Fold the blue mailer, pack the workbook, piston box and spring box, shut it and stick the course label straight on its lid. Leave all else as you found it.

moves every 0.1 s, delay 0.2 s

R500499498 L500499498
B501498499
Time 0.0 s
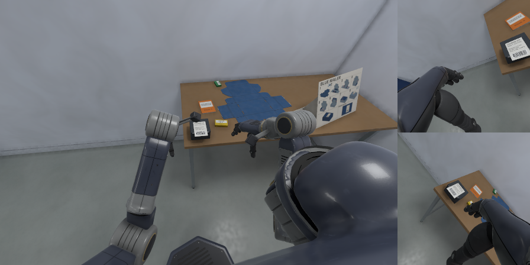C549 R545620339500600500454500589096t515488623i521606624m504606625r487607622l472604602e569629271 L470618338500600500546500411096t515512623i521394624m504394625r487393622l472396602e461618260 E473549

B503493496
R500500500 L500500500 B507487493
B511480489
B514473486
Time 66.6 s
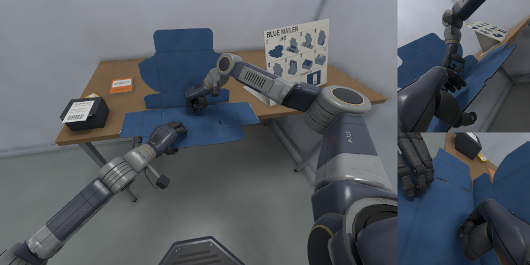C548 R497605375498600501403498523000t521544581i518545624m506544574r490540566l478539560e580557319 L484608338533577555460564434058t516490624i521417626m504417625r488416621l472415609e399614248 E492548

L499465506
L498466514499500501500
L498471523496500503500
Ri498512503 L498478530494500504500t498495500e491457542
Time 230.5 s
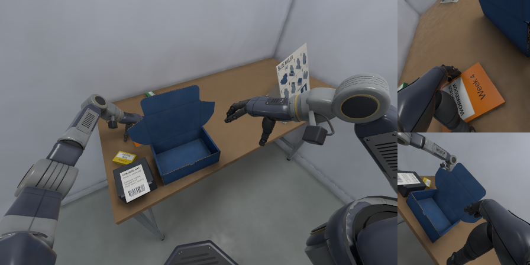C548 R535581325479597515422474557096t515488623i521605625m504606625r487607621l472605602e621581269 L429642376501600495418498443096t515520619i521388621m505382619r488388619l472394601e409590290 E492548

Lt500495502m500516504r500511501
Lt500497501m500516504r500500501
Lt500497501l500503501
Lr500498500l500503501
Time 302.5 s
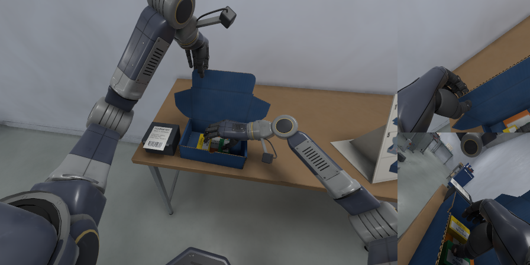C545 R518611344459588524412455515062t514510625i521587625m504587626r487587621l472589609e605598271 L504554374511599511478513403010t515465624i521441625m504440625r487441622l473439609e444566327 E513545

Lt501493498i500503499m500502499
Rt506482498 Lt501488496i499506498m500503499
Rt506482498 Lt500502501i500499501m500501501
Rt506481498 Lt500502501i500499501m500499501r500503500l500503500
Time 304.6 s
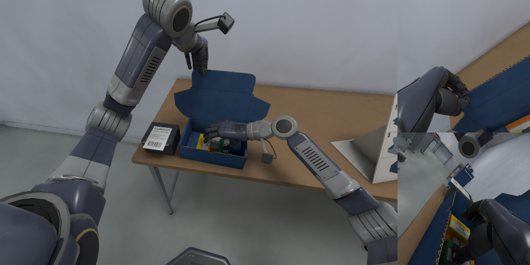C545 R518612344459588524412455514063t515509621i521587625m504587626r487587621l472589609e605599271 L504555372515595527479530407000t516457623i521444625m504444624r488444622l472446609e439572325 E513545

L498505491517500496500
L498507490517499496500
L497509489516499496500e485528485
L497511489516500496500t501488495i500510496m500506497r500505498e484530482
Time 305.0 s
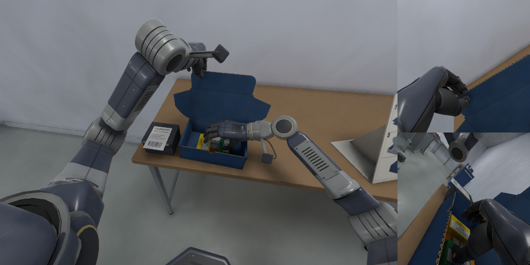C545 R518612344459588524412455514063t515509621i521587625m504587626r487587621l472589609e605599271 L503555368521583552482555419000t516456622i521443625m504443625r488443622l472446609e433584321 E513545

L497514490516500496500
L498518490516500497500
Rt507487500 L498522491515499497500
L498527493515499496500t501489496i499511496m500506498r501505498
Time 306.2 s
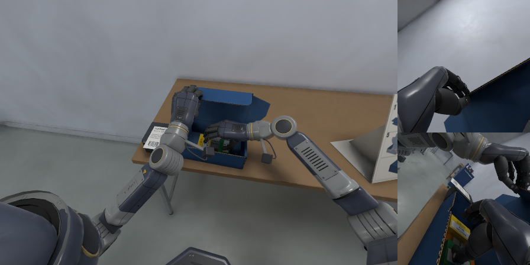C545 R518612345458588524412454514063t515509621i521587625m504587626r487587621l472589609e604599271 L501574361529526592494597475002t516457623i521441625m504439626r487440623l472446609e434631267 E513545

hold
L501508503
hold
Rt504488500
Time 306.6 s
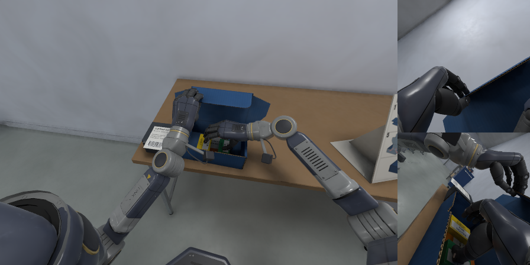C545 R518612345458588524412455514064t515509621i521587625m504587626r487587621l472589609e605599271 L502574361529524592494597477002t516457623i521441626m503438626r487440623l472446609e435632266 E513545

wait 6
Rt504488500
hold
Rt503488500
hold
Lt502482492i500508498m501509498r500502499
hold
hold
hold
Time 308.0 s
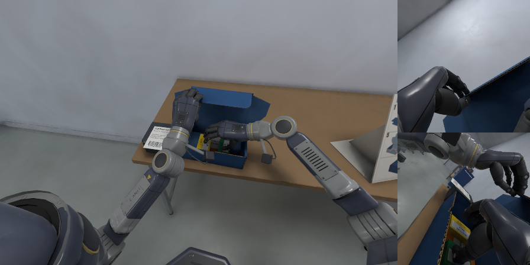C545 R518612345458588523412455515063t514509621i521587625m504587626r487587621l472589609e605599271 L502575361529524592494597477002t516456623i521440626m504438627r487440623l472446609e435632266 E513545

Lt503482491i499510496
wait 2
L499497499493500500500t501489495i500506498m500506498r500501500
L498488494488500502500t500499499i500501500m500501500r500499500
L498486495486500503500t500502500i500498500m500498500r500498500l500498500
L499486496488500503500i500499500r500499500l500499500
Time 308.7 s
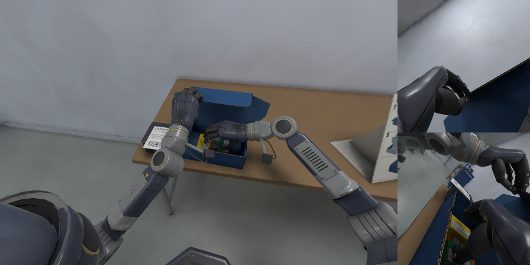C545 R517612344458588523412454515063t514509621i521587625m504587626r487587621l472589609e604599271 L501571359529534589493594467002t516457622i521440626m504439627r487439623l472446609e430628274 E513545

L498485492491500502500t500502500i500498500m500497500r500498500l500497500
L497485486493500502500r500499500l500499500
L494486479494501501500t500511501i500492500m500493500r500493499l500492500e495485520
L490489476495502500500t499521502i500485500m500488499r501489499l500481500
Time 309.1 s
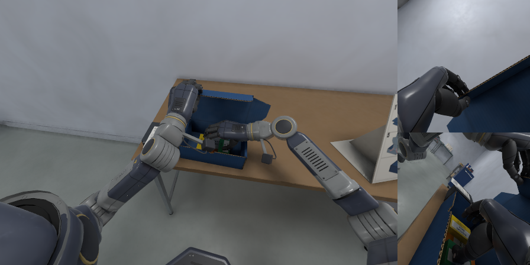C545 R517612344458588523412455515063t514509621i521587625m504587626r487587621l472589609e605599271 L500565354528546584490588455008t516459622i521437626m504435627r486437623l472443609e426619289 E513545

L484495482494506499500t499528502i500481500m500486499r501483499l500476500
L479501491492512497500t499525501i500483500m500483499r501486500l498477500
L477505495491515495500t500516500i500490499r500488500l501487500
L476507495491516494500r500492500e458490459
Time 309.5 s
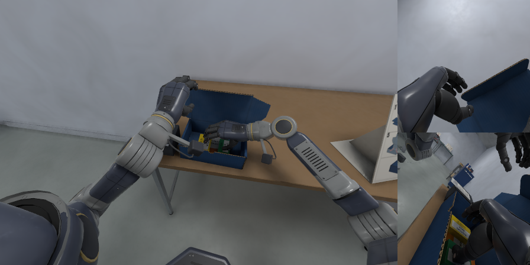C545 R517612344458588523412454515063t514509621i521587625m504587626r487587621l472589609e604599271 L494564347537553576486584448051t515485625i521418626m504420626r487421622l472419610e417616287 E513545

L476507496491516494500l502497499e456482457
L477507496491515495500e456473458
L479506496492514495500e457463461
L481506497492513495500e466464467
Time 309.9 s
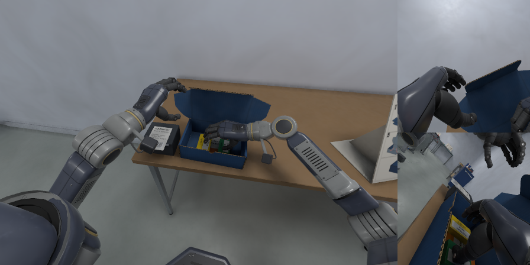C545 R518612344458588523412455515063t514509621i521587625m504587626r487587621l472589609e605599271 L485567345557558558480578441064t515492624i521414625m504413626r487413622l473412609e399609268 E513545

L480506499491512495500e485482476
L480506499491513495500e503508486
L481507498492514495500
L482507500492515495500
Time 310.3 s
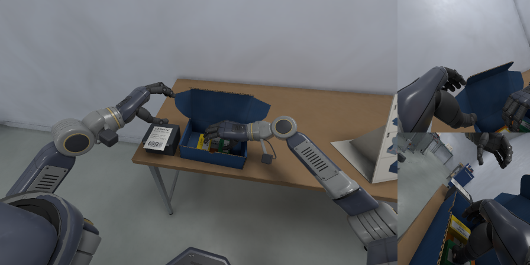C545 R518612344458588523412455515064t514509621i521587625m504587626r487587621l472589609e605599271 L476570343571559538474572436064t515493624i521414625m504413626r487413622l473411609e392602257 E513545

L483508505491516495500
L484511515491517496500
L485514525492517497500
L488515533492516498500
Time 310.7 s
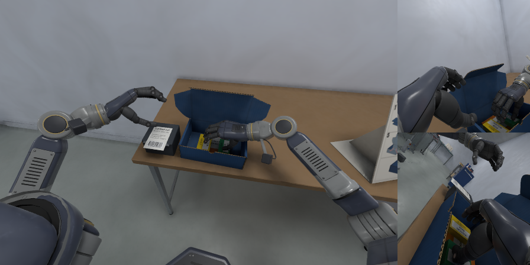C545 R518612344459588523412455515064t514509621i521587625m504587626r487587621l472589609e605599271 L468574346581557512463566435064t515493624i521414625m504413626r487413622l473411609e395605263 E513545

L490516537492516499500e503481548
L491517539492516499500e507476551
L492514535493514498500e511478547
L496507519496508499500
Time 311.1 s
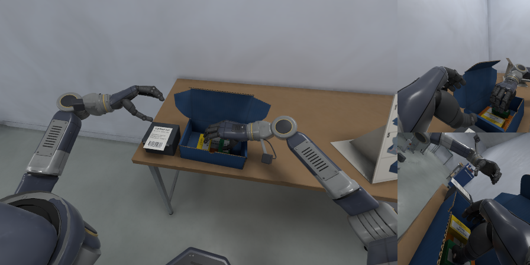C545 R518612344459588523412455515064t514509621i521587625m504587626r487587621l472589609e605599271 L462581362582553481447560439064t515493624i521414625m504413626r487413622l473411609e397598283 E513545

L499502505
Rt503488500
hold
L503500506
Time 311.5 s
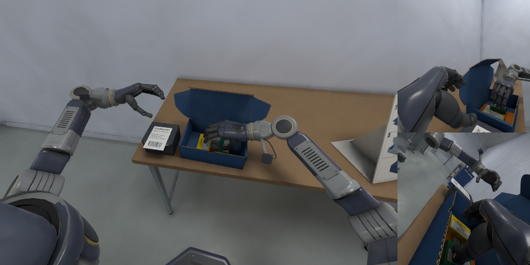C545 R518612344459588523412455515064t514509621i521587625m504587626r487587621l472589609e605599271 L462582365582553476445559441064t515493624i521414625m504413626r487413622l473411609e399594290 E513545

L511499524500500499500
L518498541
L522498547500500499500e528477543
L523498543501500499500e530475540
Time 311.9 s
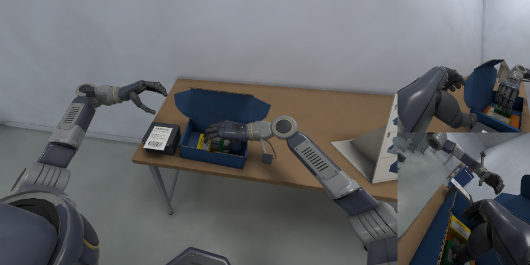C545 R518612344459588523412455515064t514508620i521587625m504587626r487587621l472589609e605599271 L466582375582552476446559441064t515493624i521414625m504413626r487413622l473411609e404591300 E513545

L528498532502501499500
L533498519502501498500
L536498507503501498500
L531499497504501499500
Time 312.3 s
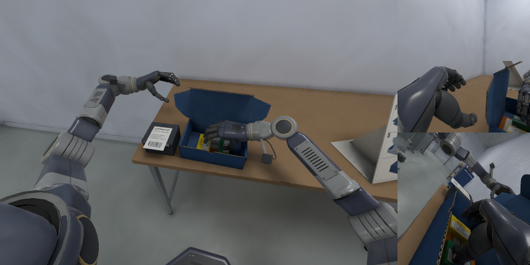C545 R517612344459588523412455515064t515508620i521587625m504587626r487587621l472589609e605599271 L478581389583550475446562443064t515493624i521414625m504413626r487413622l473411609e417583313 E513545

L515500487506500499500
L499500479507500498500e485516483
L494499476507500498500e483516481
L496500476507500498500e486517481
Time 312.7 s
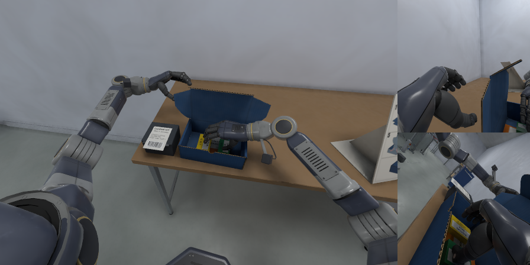C545 R517612344458588523412455515064t515509620i521587625m504587626r487587621l472589609e605599270 L485581385584550479447567449064t515493624i521414625m504413626r487413622l473411609e416589310 E513545

L499501477507500498500
L502502477506500498500t501501500
L506503477505500499500t502502500
L510504479503501499500
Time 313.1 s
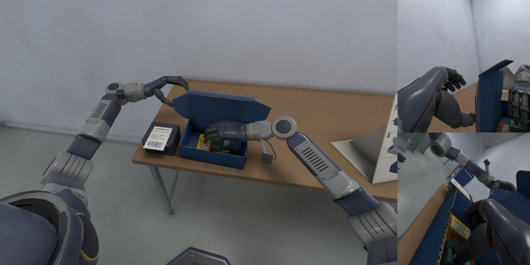C545 R518612344459588523412455515064t515508620i521587625m504587626r487587621l472589609e605599271 L484581374585550485449575457063t513491624i521414625m504413626r487413622l473411609e411597302 E513545

L516503483499501500500t503503500
L521502488496500501500t504503500
L523500494494500501500e501498502
L522499498493500501500
